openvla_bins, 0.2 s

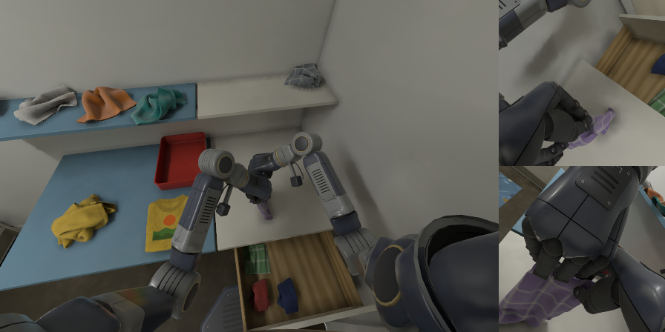R 31 54 686, -8 54 84, -100 -8 -4, 0, tips 16 42 122, 23 53 125, 8 52 125, -12 47 122, -28 49 109. L 24 112 631, -4 46 89, -100 -10 1, 0, tips 14 -42 125, 22 -49 125, 4 -49 126, -13 -47 122, -27 -48 109. Base. Head -10 52. Camera 1519, 0 -61 -79

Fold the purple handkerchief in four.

116 133 135 126 130 127 0 128 128 128 128 128 128 128 128 128 128 128 128 128 128 128 116 133 135 128 130 123 0 128 128 128 128 128 128 128 128 128 128 128 128 128 128 128 128 128 128 128 128
